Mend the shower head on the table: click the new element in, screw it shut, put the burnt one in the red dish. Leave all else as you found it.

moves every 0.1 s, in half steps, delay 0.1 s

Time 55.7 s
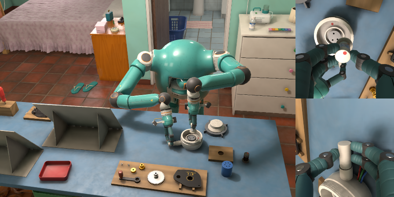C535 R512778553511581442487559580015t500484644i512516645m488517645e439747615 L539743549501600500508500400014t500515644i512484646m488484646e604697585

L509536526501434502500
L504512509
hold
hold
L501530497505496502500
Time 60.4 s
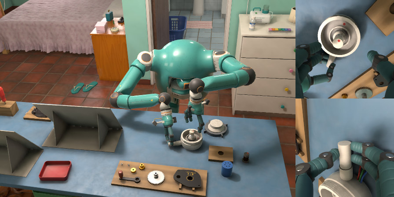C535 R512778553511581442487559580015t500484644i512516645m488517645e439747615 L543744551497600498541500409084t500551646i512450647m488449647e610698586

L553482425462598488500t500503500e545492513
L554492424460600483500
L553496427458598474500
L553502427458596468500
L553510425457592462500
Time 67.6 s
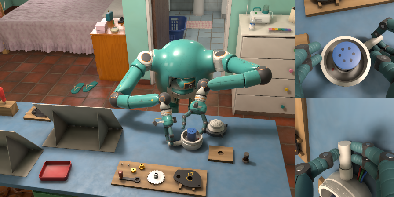C535 R512778553511581442487559580015t500484644i512516645m488517645e439747615 L541756556469573439411501546081t500551645i512453647m488453647e633703593

L563450540552446519500e534456533
L580474555563428521500
L585502561566418517500
L587530560565412509500
L586552559561410500500
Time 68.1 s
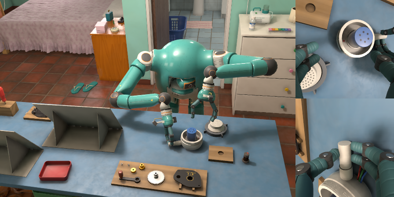C535 R512778553511581442487559580015t500484644i512516645m488517645e439747615 L555745565480589459402479502086t500552645i512449647m488449647e642695600

L584566559556412493500e528512519
L576568554547418488500e524512516
L547542532528448490500
L516516511
hold
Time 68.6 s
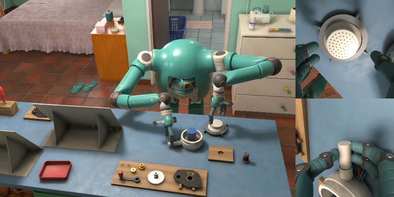C535 R512778553511581442487559580015t500484644i512516645m488517645e439747615 L577760582499600499434499425086t500552645i512449647m488449647e648698605

L500500500
L500506500t500495500i500504500m500504500
L500536500m500505500
L499562503500502500500t500498500i500499500m500500499
L499552503t500492500i500504500m500504500
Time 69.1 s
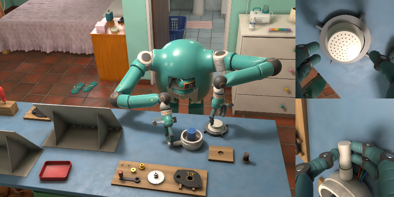C535 R512778553511581442487559580015t500484644i512516645m488517645e439747615 L577764582500600500434500425080t500549645i512452647m488452647e648700604

L498526501t500499500i500502500m500502500
L500508500t500494500i500507500m500508500
Lt500484498i500515499m500516499
Lt500502500i500499500m500499500
L500500500i500495500
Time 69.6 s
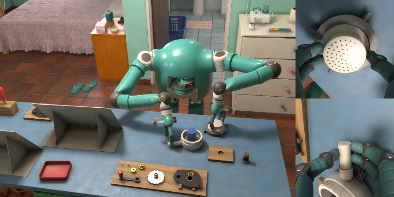C535 R512778553511581442487559580015t500484644i512516645m488517645e439747615 L577771582500600500434500425064t500540645i512459647m488460646e648703603

Lt500509500i500493500m500492500
Lt500504500i500497500m500496500
Lt500495500i500504500m500505500
Lt500495500m500505500
Lt500495500i500505500m500505500
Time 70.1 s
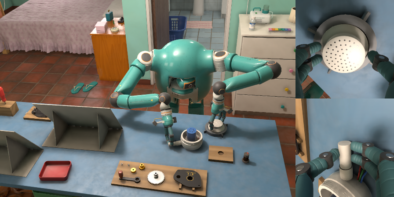C535 R512778553511581442487559580015t500484644i512516645m488517645e439747615 L577771582500600500434500425075t500546645i512455647m488455646e648703603

Lt500495500i500505500m500505500
Lt500498500i500502500m500502500
Lt500488499i500509499m500509499
Lt500478495i500517497m500517497
Lt500473493i500521496m500521496
L500498500t500478495i500517497m500517497
L500494500t500482497i500515498m500515498
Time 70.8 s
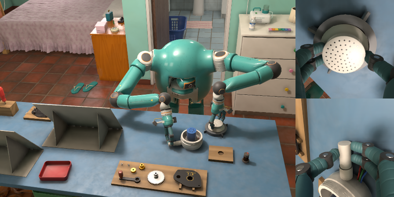C535 R512778553511581442487559580015t500484644i512516645m488517645e439747615 L577771582500600500434500425059t500538645i512461646m488462646e648703603

L500486500t500486498i500512499m500512499
L500474500t500489499i500510499m500510499
L500458500t500491499i500508499m500509499
L496422495499496498500m500508499e493466505
L491390493499492498500t500491499e486454504
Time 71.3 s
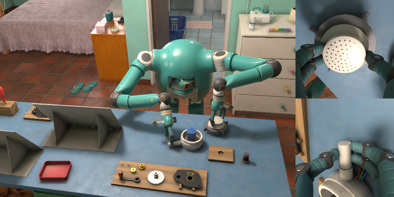C535 R512778553511581442487559580015t500484644i512516645m488517645e439747615 L577764582500600500434500425061t500539645i512461647m488462646e648701604

L487376490500488500500e481454502
L482378488500482500500t500490499e475454498
L465388474500464500500
L445404458500444500500
L423442442500422500500
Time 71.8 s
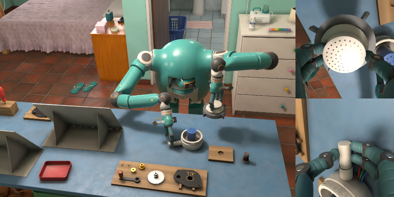C535 R512778553511581442487559580015t500484644i512516645m488517645e439747615 L571732577500600500452500412061t500539646i512461646m488462646e642689603

L408480433499406498500
L402512429499398498500e395488458
L404534430497400499500e398496466
L419564439498414501500e415514469
L436582452498432501500e434528474
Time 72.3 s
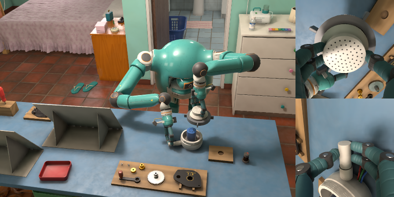C535 R512778553511581442487559580015t500484644i512516645m488517645e439747615 L546732560501600500535500406061t500539646i512461646m488462646e615684592

L464560472498462501500
L489524490498486501500
hold
hold
hold
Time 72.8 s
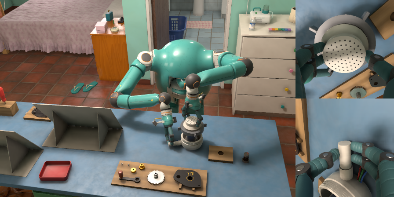C535 R512778553511581442487559580015t500484644i512516645m488517645e439747615 L540742555500600500557500418061t500539646i512461646m488462646e606688589

hold
L500524504499502503500
L500550504
L502564504501500502500
L501558502
L500542500
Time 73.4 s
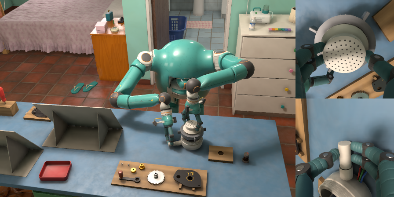C535 R512778553511581442487559580015t500484644i512516645m488517645e439747615 L540750556499600500556501417061t500539646i512461646m488462646e608692588

L500524500
L498514501
L501514502
hold
hold
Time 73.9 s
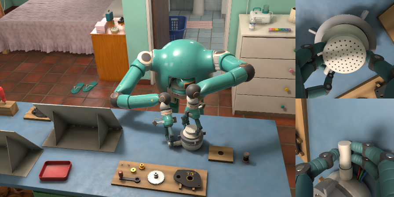C535 R512778553511581442487559580015t500484644i512516645m488517645e439747615 L540757556498600500556501417060t500539646i512462646m488462646e608695587

hold
L500498500t500488498i500507500
L500488500
L500482500
L500480500
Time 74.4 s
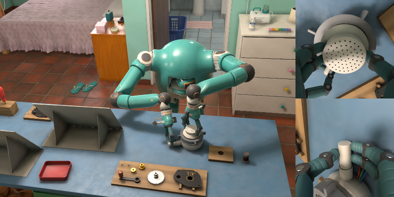C535 R512778553511581442487559580015t500484644i512516645m488517645e439747615 L540756555498600500556501417060t500539645i512461646m488462646e608695587

L500486500
hold
Lt500490499
hold
L500502500
L502506499497500499500
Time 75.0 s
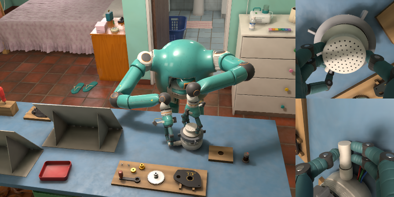C535 R512778553511581442487559580015t500484644i512516645m488517645e439747615 L540754555499600500556501417061t500539645i512461647m488462646e608693587

L502512499
L502516499
L499516498
L500514500
L500512500
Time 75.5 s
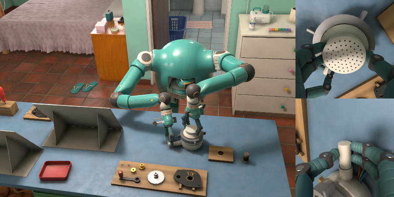C535 R512778553511581442487559580015t500484644i512516645m488517645e439747615 L540757555499600499556500417061t500539646i512461647m488462646e608695587

L500508500
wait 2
Lt500495500i500504500m500504500
Lt500501500i500501500m500501500
L500500500t500502500i500499500m500499500
L500498500500496500500t500503500i500497500m500497500
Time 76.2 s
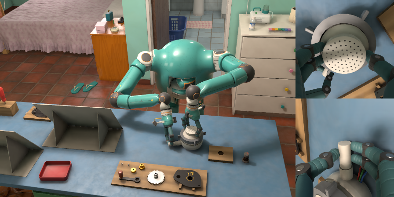C535 R512778553511581442487559580015t500484644i512516645m488517645e439747615 L540758555499600499556499417063t500541646i512461647m488461646e608695586

L501498502502478499500t500503500i500496500m500496500
L501498502504460498500t500507500i500492500m500492500
L500498500502450499500t500515500i500485500m500485500
L500498500500448500500t500521500i500479500m500479500e497486503
L501500502500448500500t500526500i500475500m500475500
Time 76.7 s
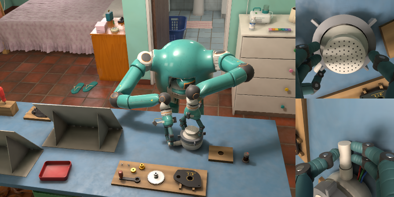C535 R512778553511581442487559580015t500484644i512516645m488517645e439747615 L540758555500600500578500438087t500552646i512449647m488449647e608695587

L500502500500452500500t500520500i500483500m500485501
L500520500499470498500t500509499i500490499m500489499
L500532500t500503499
L501538502t500500499
L500532500m500499500
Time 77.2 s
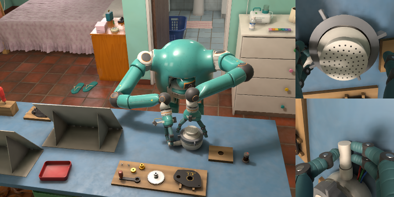C535 R512778553511581442487559580015t500484644i512516645m488517645e439747615 L540761555500600500592499462126t500574646i512427647m488427647e607694587

L500518500
L500506500
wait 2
Lt500494500i500508500m500509500
Li500510500m500511500
Lt500495500i500504500m500504500
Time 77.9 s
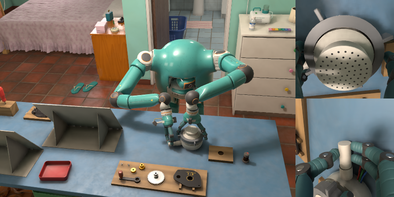C535 R512778553511581442487559580015t500484644i512516645m488517645e439747615 L540766556500600500592500462126t500573645i512429647m488428647e607696586

Lt500496500i500500499
Lt500497502i500504501m500504501
Lt500485504i500514502m500515502
L500500500t500472504i500524503m500524503
Lt500467503i500526503m500526503
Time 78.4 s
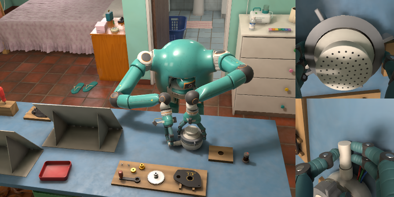C535 R512778553511581442487559580015t500484644i512516645m488517645e439747615 L540766556500600500592500462114t500567647i512435647m488435647e607696586

L502500499501512502500t500467502i500526502m500526502
L502500499503536501500t500469502
L500500500503564501500t500471502i500525502m500525502
L498500501501590502500t500473502i500524502m500524502
L498500501501604502500t500475502i500521502m500522502
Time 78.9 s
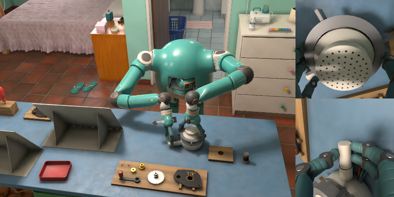C535 R512778553511581442487559580015t500484644i512516645m488517645e439747615 L540766555500600501580500440113t500566646i512436647m488436647e607697586

L499500498501608502500t500478503i500519502m500519502
L499500498501608502500t500480503i500517502m500517502e502506499
L498500501500610500500t500482503i500515502m500515502
L498500501502610499500t500484503i500514502m500514502
L498500501502610499500t500485503i500513502m500513502
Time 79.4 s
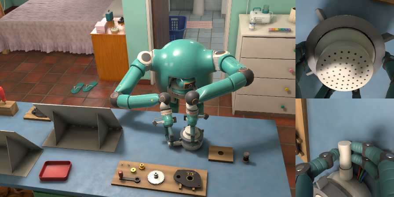C535 R512778553511581442487559580015t500484644i512516645m488517645e439747615 L540766555500600500494500400114t500567646i512436647m488436647e608700585

L498500501501610502500t500486503i500512502m500512502
L499500503501610502500
L498500501502608499500i500511502m500511502e500502500
L498500501502610499500t500486503
L496500502500610500500
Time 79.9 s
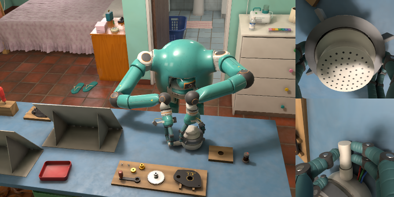C535 R512778553511581442487559580015t500484644i512516646m488517645e439747615 L540766555501600500408500460114t500567646i512436647m488436647e608703585

L499500503500610500500
L499500503502608499500t500485503i500513502m500513502
L501500502502610499500
L499500503500610500500
L501500502500610500500e500500500
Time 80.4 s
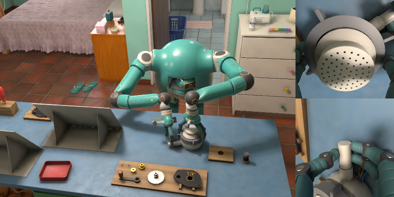C535 R512778553511581442487559580015t500484644i512516646m488517646e439747615 L539766556500600500417500556114t500567646i512435647m488435647e609706584

L501500502500610500500
L501500502500610500500
L501502502500610500500
L501500502500608500500
L501500502500608500500
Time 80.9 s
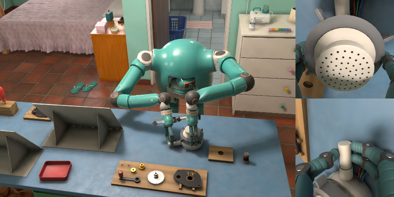C535 R512778553511581442487559580015t500484644i512516646m488517646e439746615 L540766556500600499503501600114t500567646i512435647m488435647e609707584

L500500500500608500500
L502500499500596500500
L502500499500576500500
L501500502500548500500e500496500
L501500502500522500500
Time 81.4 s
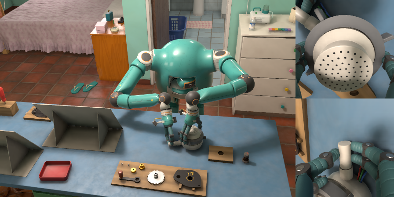C535 R512778553511581442487559580015t500484644i512516646m488517646e439746615 L540767556499600500576500565114t500567646i512435647m488435647e609710584

Lt500485503i500514502m500515502
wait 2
L500498500t500492502i500507502m500507502
L500494500t500499500i500499500m500499500
L500484500500498500500t500501500i500498500m500498500
L500474500500492500500t500503500i500498500m500498500
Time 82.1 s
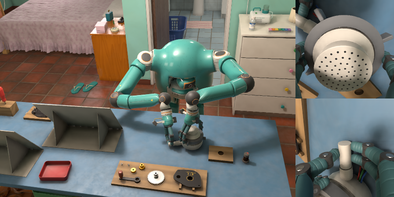C535 R512778553511581442487559580015t500484644i512516646m488517646e439747615 L540766556500600500579500561117t500567646i512434647m488433647e609709584

L500468500500472500500t500504500i500497500m500497500
L500472500500448500500t500507500i500494500m500494500
L500484500498420501500
L500496500500398500500
L500500500500388500500i500499500e501490502
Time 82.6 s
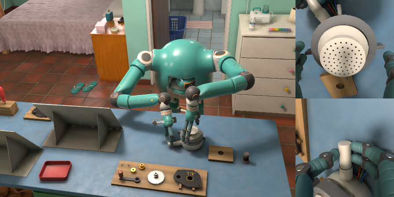C535 R512778553511581442487559580015t500484644i512516646m488517646e439747615 L540760556499600500552501586126t500575646i512427646m488427646e609705584

L500500500500386500500
L500500500499386498500
L500500500499386498500
L498500501500386500500e496484502
L500500500500384500500
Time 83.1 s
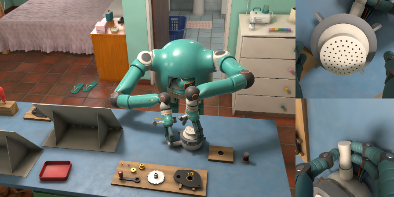C535 R512778553511581442487559580015t500484644i512516646m488517646e439747615 L539760556500600499443501582126t500576646i512426646m488426646e609703585

L499500498500386500500
L499502498499386498500
L499500498499386498500
L500500500500386500500
L500500500500386500500e500484504
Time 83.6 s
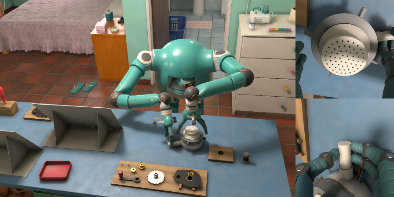C535 R512778553511581442487559580015t500484644i512516646m488517646e439746615 L539760556501600500400501502126t500576646i512426646m488426646e608701585

L502500499499386498500
L501498497499386498500
L500500500500386500500
L500500500498386501500
L502500499499386498500
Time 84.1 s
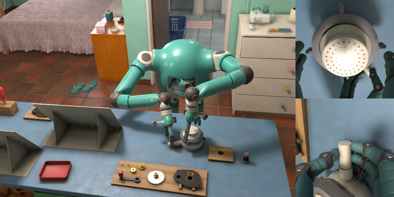C535 R512778553511581442487559580015t500484644i512516646m488517646e439747615 L539760555500600501458501409126t500576646i512426646m488426646e607697586

L502500499499384498500e498482505
L501502502500388500500
L501510502500406500500
L503520501500428500500
L500528500500456500500
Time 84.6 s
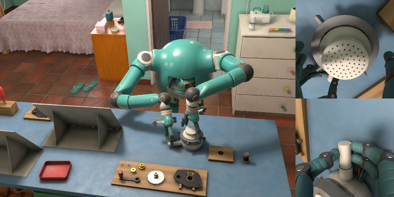C535 R512778553511581442487559580015t500484644i512516646m488517646e439747615 L540761556500600501544501410126t500576646i512426646m488426646e607694586

L500530500500478500500
L500522500
hold
hold
hold
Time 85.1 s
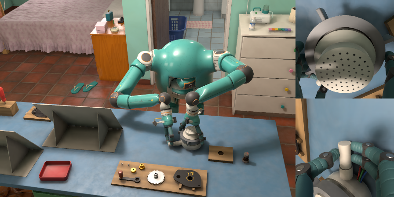C535 R512778553511581442487559580015t500484644i512516646m488517646e439747615 L540767555500600501563501422126t500576646i512426646m488426646e607696586

Lt500491499i500506500m500506500
Lt500489499
Lt500493499i500505500m500505500
Lt500503500i500505500m500505500
Lt500497502i500505501m500504501
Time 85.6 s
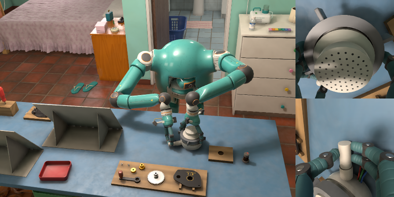C535 R512778553511581442487559580015t500484644i512516646m488517646e439747615 L540767555500600501562501422118t500568645i512433647m488433647e607696586

Lt500482504i500513503m500513503
Lt500469504i500522504m500522504
Lt500468503i500525504m500525504
L500500500500512500500t500467501i500527502m500527502
L500500500500534500500
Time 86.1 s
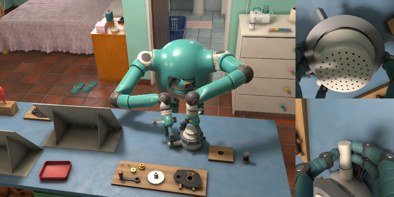C535 R512778553511581442487559580015t500484644i512516646m488517646e439747615 L540766555500600501562501421113t500566646i512436648m488436648e607696586

L500500500500560500500i500526502m500526502
L498500501500586500500t500469502i500524502m500524502
L498500501500602500500t500472503i500522503m500521503e499508498
L498500501500608500500t500476503i500519502m500519502
L498500501500608500500t500478503i500517502m500517502
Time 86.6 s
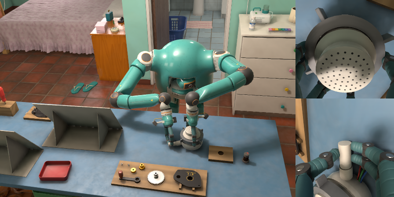C535 R512778553511581442487559580015t500484644i512516645m488517646e439747615 L540767555501600501497501400113t500566646i512436647m488436647e607699585

L498500501501608502500t500480503i500515502m500515502
L499500503501606502500t500481503e502504499
L499500503500606500500t500482503i500514502m500514502
L499500503500608500500t500483503
L499500503500608500500
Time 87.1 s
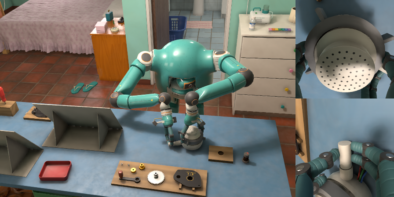C535 R512778553511581442487559580015t500484644i512516646m488517646e439747615 L540767555501600500415501447114t500566646i512435647m488435647e607701585

L498500501501608502500
L498500501500608500500
L499500503500608500500e502506499
L499500503501608502500
Rt500523489i500480491m500480491 L501500502501606502500
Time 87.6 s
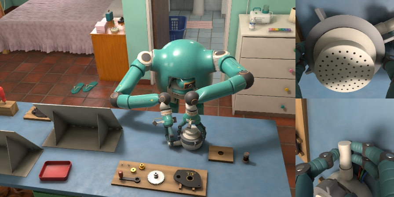C535 R512778553511581442487559580015t500484644i512516646m488517646e439747615 L539767556501600499406501533114t500566646i512435647m488435647e608704584

L501500502500608500500
L501500502500608500500e502504499
L501500502502608499500
L502500499502606499500
L502500499501606502500
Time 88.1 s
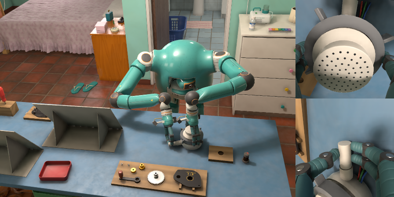C535 R512778553511581442487559580015t500484644i512516645m488517646e439747614 L540767556500600499485501599114t500566646i512435647m488435647e609706584

L502500499501606502500e507504501
L502500499500604500500
L500500500502594499500
L500500500502574499500
L500500500500548500500
